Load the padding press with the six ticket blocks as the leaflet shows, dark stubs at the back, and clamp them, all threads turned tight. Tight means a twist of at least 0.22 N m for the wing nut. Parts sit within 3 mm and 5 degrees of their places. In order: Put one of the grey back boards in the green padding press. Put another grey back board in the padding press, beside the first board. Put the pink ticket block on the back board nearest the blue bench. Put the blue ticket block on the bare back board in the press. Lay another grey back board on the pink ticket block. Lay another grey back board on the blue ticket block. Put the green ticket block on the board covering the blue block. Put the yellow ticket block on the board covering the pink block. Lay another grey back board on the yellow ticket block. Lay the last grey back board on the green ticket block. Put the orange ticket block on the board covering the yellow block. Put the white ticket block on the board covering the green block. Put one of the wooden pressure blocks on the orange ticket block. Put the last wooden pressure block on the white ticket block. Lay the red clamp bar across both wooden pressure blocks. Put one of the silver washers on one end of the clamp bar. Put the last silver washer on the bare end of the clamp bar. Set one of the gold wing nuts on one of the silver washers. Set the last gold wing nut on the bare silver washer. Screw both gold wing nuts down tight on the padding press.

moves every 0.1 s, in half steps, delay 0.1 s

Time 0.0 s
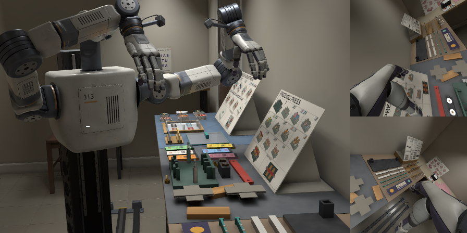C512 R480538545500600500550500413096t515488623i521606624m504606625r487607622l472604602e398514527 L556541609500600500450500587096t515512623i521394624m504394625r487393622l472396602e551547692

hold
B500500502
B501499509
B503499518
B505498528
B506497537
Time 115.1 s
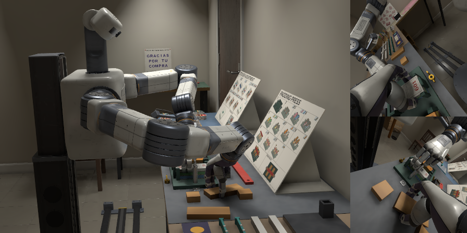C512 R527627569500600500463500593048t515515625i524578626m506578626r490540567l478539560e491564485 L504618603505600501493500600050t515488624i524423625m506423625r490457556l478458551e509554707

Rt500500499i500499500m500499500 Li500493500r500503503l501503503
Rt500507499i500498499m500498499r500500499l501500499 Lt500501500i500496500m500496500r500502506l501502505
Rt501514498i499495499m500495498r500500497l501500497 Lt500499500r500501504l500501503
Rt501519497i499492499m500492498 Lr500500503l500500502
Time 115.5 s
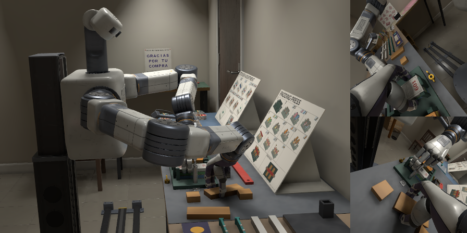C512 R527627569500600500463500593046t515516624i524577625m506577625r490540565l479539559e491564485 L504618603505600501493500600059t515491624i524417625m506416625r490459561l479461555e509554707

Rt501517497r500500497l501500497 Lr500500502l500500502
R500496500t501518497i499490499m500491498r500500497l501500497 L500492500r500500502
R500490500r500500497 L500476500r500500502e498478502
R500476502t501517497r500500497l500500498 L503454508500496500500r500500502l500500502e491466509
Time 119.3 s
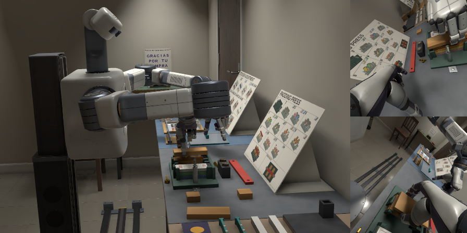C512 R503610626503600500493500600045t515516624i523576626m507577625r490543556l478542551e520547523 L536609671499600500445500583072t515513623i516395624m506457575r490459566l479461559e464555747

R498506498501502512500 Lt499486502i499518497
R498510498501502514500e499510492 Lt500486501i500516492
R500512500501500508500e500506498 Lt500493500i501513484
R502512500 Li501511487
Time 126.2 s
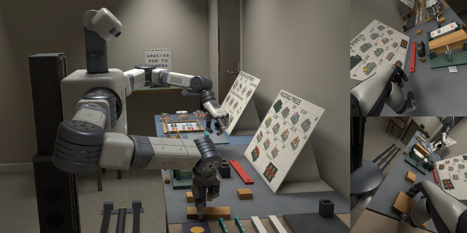C512 R512627533500600500507500600046t515516624i524577625m506576625r490540564l479539558e446560469 L536609671499600500445500583017t517476606i517430608m506457575r490459566l479461560e464555747

R500498500i499490499m500490498r500500497l501500497
R500492500t501517497r500500497
R500484500l501500498
R500468502500498500500r500500497l500500498
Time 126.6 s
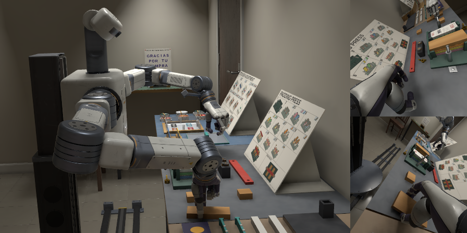C512 R513626533500600500507500600045t515516624i523576626m507576626r490540561l479539555e445560469 L536609671499600500445500583017t517476606i517430608m506457575r490459566l479461560e464555747

R498450506
R499426522500496500500r500501497l500500498
R495412542500496500500
R494412570500494500500r500501498l500501498
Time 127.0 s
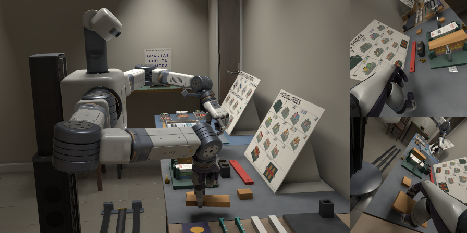C512 R512614537501600500505500600045t515516624i523576626m507576626r490540558l479539553e446560469 L536609671499600500445500583017t517476606i517430608m506457575r490459566l479461560e464555747

R490424592500494500500
R489442610500494500500
R488456618500494500500r500501499l500501499e589476516 Le500500498
R486470621500494500500e603470525
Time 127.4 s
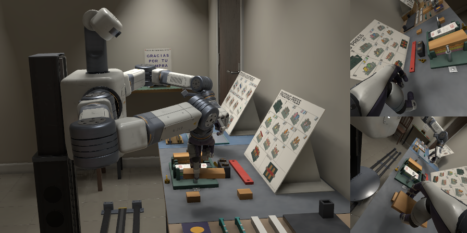C512 R510602556501600500502500600045t515516624i523576626m507576626r490541557l478540552e459557471 L536609671499600500445500583017t517476606i517430608m506457575r490459566l479461560e464555747

R486480623500494498500e610464533
R486490625t500518497r499502499l500501499e617468546
R488494625502494498500e621464558
R488502625
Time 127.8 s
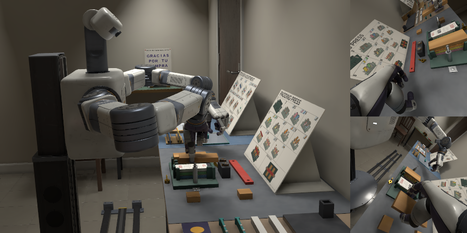C512 R508599579501600499498501600045t515516624i523576626m507576626r490543556l478542551e481551479 L536609671499600500445500583017t517476606i517430608m506457575r490459566l479461560e464555747

R488510623502494498500
R489530612502494500500
R490544592502494500500
R494552558e557508554
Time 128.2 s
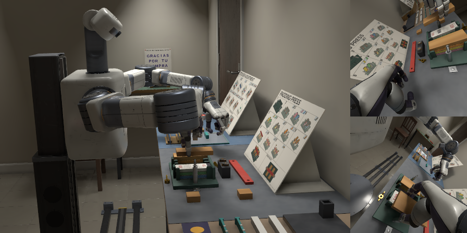C512 R505604600501600499494501600045t514516624i523576626m507576626r490543556l478542550e502547495 L536609671499600500445500583017t517476606i517430608m506457575r490459566l479461560e464555747

R498546528502498498500
R499532508
R500516500
hold
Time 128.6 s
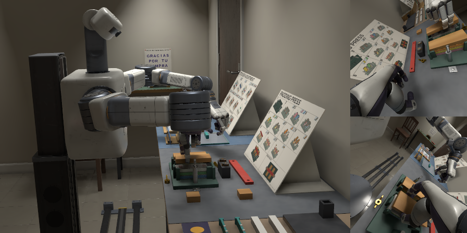C512 R505610604502600500493500600045t514516624i523576626m507576626r490543556l478542550e506549499 L536609671499600500445500583017t517476606i517430608m506457575r490459566l479461560e464555747

R502502500
hold
R500500500
hold
R498500500500500504500
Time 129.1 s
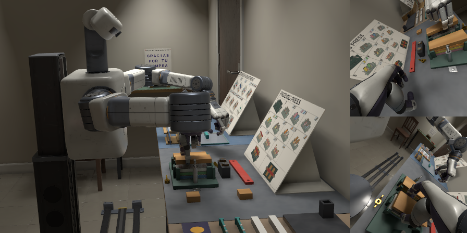C512 R505611604502600500493500600045t514516624i523576626m507576626r490543556l478542550e505549499 L536609671499600500445500583017t517476606i517430608m506457575r490459566l479461560e464555747

R498504500501502510500
R498508500501502512500
R500512500t502518497i500491498m499491497
R500514500
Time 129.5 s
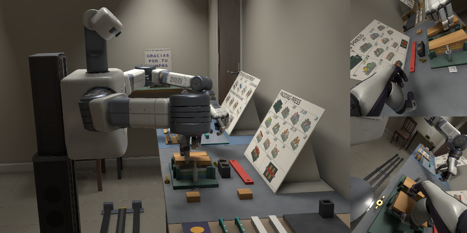C512 R505612604496600501494499600045t514516624i524576626m507576626r490543556l478542550e506551498 L536609671499600500445500583017t517476606i517430608m506457575r490459566l479461560e464555747

R502512500500500496500
R502510500501500492500
R500508500501500492500
R498506500500500494500
